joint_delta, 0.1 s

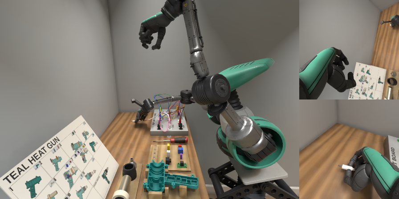R joints 108 56 -92 98 47 -94 136, 649 -346 26, 49 4 -87, 7 -100 -1, 1, tips 17 35 106, 18 57 108, 7 44 65, -10 40 58, -21 40 53. L joints 151 11 -39 44 63 -116 -15, 479 134 534, 34 20 -92, -72 68 -12, 13, tips 17 -27 107, 17 -66 107, 6 -44 75, -10 -40 66, -21 -39 59. Torso joints 146. Base. Camera 412 848 536, 10 -96 -27, -99 -9 -5

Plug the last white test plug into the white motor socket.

R510500506498507491490499t500502499i500497498m500501500r500502500l500500500 L501499500499500500500499t500500500i500500500m499500500r500500500l500500500
